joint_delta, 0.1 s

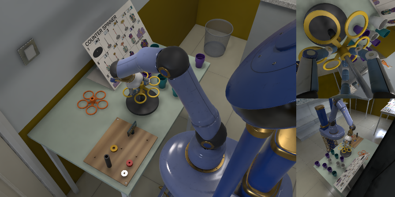R joints -9 23 -16 114 -36 49 112, 464 -163 149, -3 -53 -85, -3 -85 53, 30, tips 0 -32 145, 16 9 146, -17 9 146. Torso joints 529. Base. Camera -27 550 1156, 33 -51 -79, -86 -51 -2

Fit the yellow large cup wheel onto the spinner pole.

R495531495515488458530485t500500500i494498497m507498497 B500500500
